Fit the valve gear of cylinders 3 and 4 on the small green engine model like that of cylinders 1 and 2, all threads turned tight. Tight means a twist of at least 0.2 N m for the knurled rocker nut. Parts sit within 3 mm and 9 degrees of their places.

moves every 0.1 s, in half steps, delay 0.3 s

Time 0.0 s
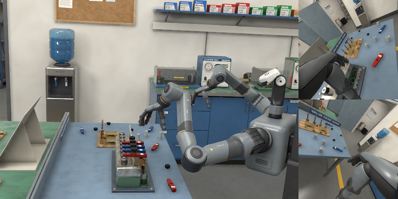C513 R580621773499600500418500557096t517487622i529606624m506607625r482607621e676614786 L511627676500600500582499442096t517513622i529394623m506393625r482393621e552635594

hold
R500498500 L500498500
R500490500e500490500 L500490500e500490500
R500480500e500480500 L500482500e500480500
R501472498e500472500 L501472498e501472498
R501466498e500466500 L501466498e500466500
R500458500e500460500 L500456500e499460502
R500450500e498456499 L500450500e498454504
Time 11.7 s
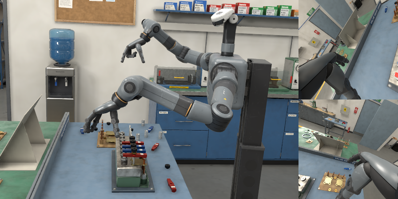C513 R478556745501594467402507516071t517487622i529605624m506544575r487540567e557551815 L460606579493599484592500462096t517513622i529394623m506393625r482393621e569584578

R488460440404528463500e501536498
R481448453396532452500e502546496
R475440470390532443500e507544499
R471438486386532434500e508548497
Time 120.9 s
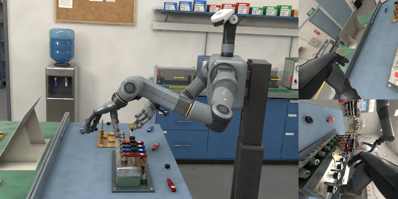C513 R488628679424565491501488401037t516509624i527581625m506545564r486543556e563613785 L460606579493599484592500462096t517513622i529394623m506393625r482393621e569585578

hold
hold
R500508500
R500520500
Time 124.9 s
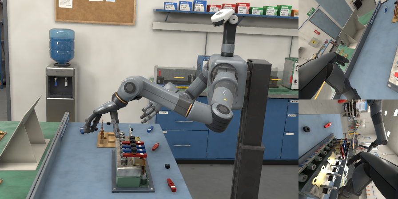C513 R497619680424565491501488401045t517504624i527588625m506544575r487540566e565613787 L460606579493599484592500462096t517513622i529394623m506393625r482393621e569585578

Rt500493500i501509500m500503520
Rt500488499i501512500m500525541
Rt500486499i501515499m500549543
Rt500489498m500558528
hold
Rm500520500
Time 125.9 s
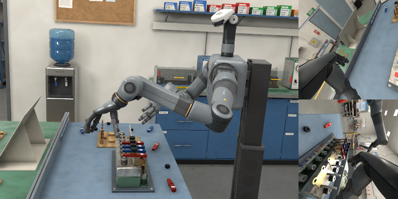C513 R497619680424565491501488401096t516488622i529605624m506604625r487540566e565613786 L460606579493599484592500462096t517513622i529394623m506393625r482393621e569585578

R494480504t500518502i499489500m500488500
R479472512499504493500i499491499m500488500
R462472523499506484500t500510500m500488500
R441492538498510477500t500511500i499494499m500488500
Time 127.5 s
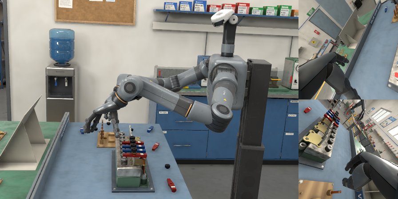C513 R451629711479598503466495406022t517529623i525568624m506567624r487540567e542593784 L460606579493599484592500462096t517513622i529394623m506393625r482393621e569585578

R491540509t499494502i500501501m500502502r500500502
R500532504t500502500i500498499m500498500r500500499
R501520503t500497501i500501500m500501500r500500501
R500510500m500501500
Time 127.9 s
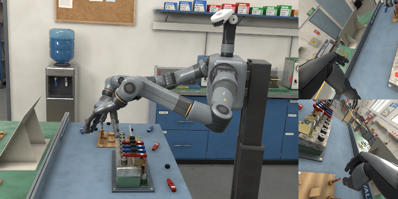C513 R441638718493600503460500408016t517532623i525565624m506564624r487540566e534587774 L460606579493599484592500462096t517513622i529394623m506393625r482393621e569585578

R500504500r500500501
hold
hold
hold
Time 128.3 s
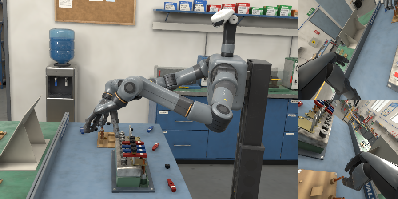C513 R441641718492600503460499408019t517530623i525565624m506565624r487540567e534589773 L460606579493599484592500462096t517513622i529394623m506393625r482393621e569585578

hold
R502508501501500498500
R502518501
R500528500
R500532500
R503526499
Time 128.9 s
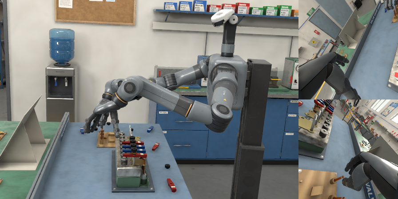C513 R441642718492600503460500408020t517529624i525565624m506565624r487540567e534589773 L460606579493599484592500462096t517513622i529394623m506393625r482393621e569585578

R503516499
R500508500
hold
hold
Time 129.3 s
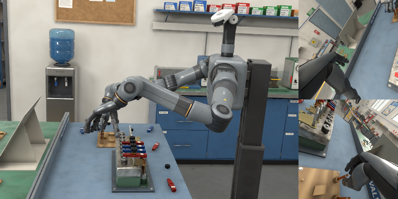C513 R441648718493600503460500408020t517529624i525565624m506565624r487540567e534590771 L460606579493599484592500462096t517513622i529394623m506393625r482393621e569585578

Rt500503500i500498500m500498500
Rt500505500i500496500m500495500
hold
Rt500504500i500496500m500495500
Rt500504500i500496500m500495500
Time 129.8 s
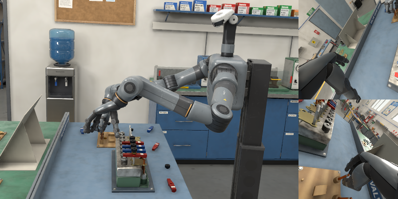C513 R441649718493600503460500408019t517529624i525565624m506565624r487540567e535590771 L460606579493599484592500462096t517513622i529394623m506393625r482393621e569585578

Rt500504500i500496500m500495500
Rt500504500i500496500m500495500
Rt500504500i500496500m500495500
Rt499504500i500496500m500495500
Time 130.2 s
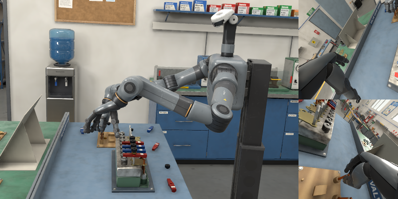C513 R441649718493600503460500408008t517535624i525560624m506559625r487540567e535590771 L460606579493599484592500462096t517513622i529394623m506393625r482393621e569585578

Rt499500500i500498500m500499500
Rt500504498m500499499r500500499
Rt501508497i500497499m500498498r500500497
Rt502511496i500496498m500496497
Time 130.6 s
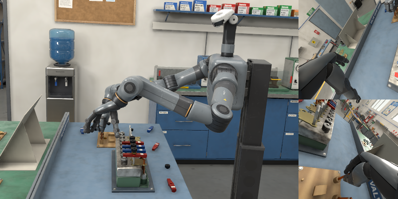C513 R441649718493600503460500408000t517538624i524556625m506553625r487540567e535590771 L460606579493599484592500462096t517513622i529394623m506393625r482393621e569585578

R502490501t501509497r500500497
R502478501i500495498r500500497
R499468502m500498500r500500497
R500458500i500494498r500500497
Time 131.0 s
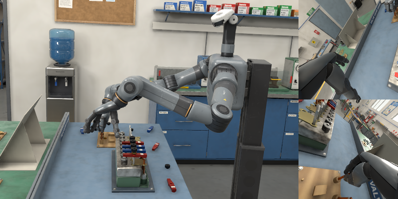C513 R441649718493600503460500408000t517540623i524556625m506552624r487540565e535590771 L460606579493599484592500462096t517513622i529394623m506393625r482393621e569585578

R500450500r500500497
R500442500
R500426500t502507498m500498499r500501497
R498410499
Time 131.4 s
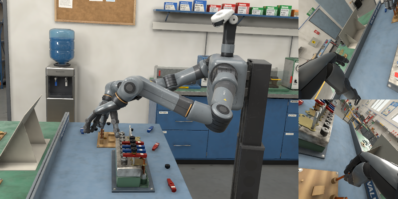C513 R442643718493600503460500408000t517541623i524556624m506552624r487540561e534589773 L460606579493599484592500462096t517513622i529394623m506393625r482393621e569585578

R500402500
R502398496r500501499e484458510
R508402488t501504499i500495499m500501500e487458509
R516412481501498498500e488462505
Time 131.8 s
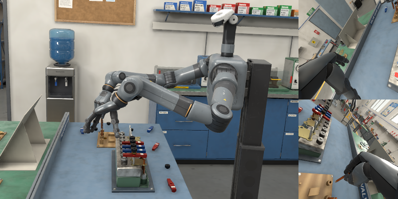C513 R441627718493600504460500408000t517541623i524556624m506551624r487541558e533584776 L460606579493599484592500462096t517513622i529394623m506393625r482393621e569585578

R522432473501492498500
R528448467500484500500m500499500
R533462461500474500500
R538476456498468499500
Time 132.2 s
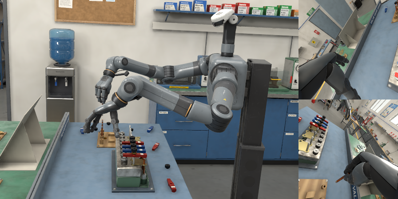C513 R443606716493600504460501408000t517541623i524556625m506552624r487542557e531576778 L460606579493599484592500462096t517513622i529394623m506393625r482393621e569585578

R544486448498464499500
R548492444500464500500
R551496438500464500500
R554500437500464500500
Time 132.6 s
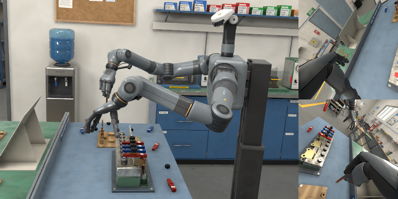C513 R450598708492600502477501403000t517541623i524556625m506551624r487542557e529573776 L460606579493599484592500462096t517513622i529394623m506393625r482393621e569585578

R556504437498464499500
R555504436498464499500
R556502434501464498500
R555502436501464498500
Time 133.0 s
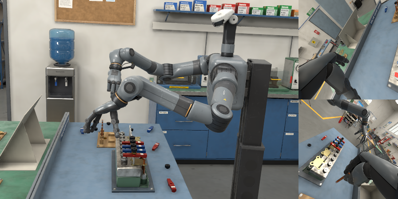C513 R461596695491600500505501400000t517541623i524556625m506551624r487542557e527573771 L460606579493599484592500462096t517513622i529394623m506393625r482393621e569585578

R557502435500464500500
R556502437500464500500t502505498m500501500
R555502436498464499500
R555504436498464499500
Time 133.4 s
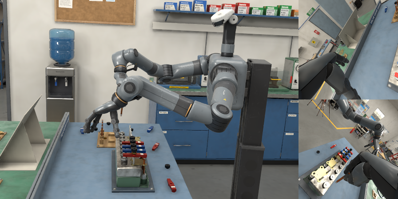C513 R473597680492600498532500405000t517541623i524556625m506551624r487542557e526574763 L460606579493599484592500462096t517513622i529394623m506393625r482393621e569585578

R555504436500466500500
R555502436500464500500
R548510444500464500500t500505498i500497498m500498499
R542522452500466500500
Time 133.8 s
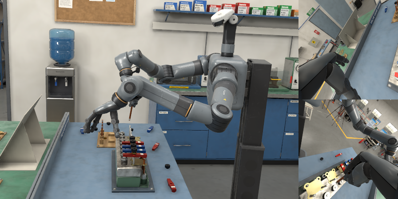C513 R485598666493600495556500417000t517541623i524556625m506552624r487542557e525573752 L460606579493599484592500462096t517513622i529394623m506393625r482393621e569585578

R530546466498480499500t500506498i500496498
R520564479t501505499e508522488
R509574491
R501570498499500502500t501506498m500498499e504518504
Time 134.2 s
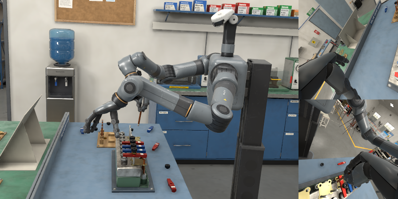C513 R495601653495600494576500435000t517541622i524556625m506551624r487542557e526571740 L460606579493599484592500462096t517513622i529394623m506393625r482393621e569585578

R496558500e500504504
R491544500500500500500t501508498i500495499m500497499r500501500e501500498
R491528500e501498494
R496514500i499494498e499496497
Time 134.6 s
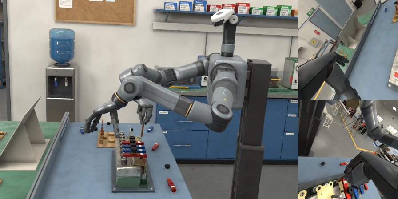C513 R498616650495600493578499438000t517541623i524556624m506551624r487542557e528576738 L460606579493599484592500462096t517513622i529394623m506393625r482393621e569585578

R497506501i499493498e496490500
R497502501e496488500
hold
hold
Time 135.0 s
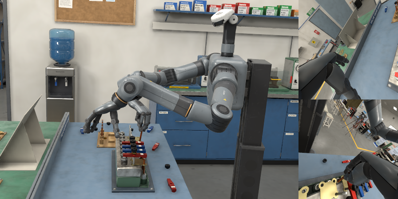C513 R496623650496600493578499438000t517542623i524557625m506551624r486543557e527575738 L460606579493599484592500462096t517513622i529394623m506393625r482393621e569585578

Rt501508497m500497499
hold
hold
R500500504
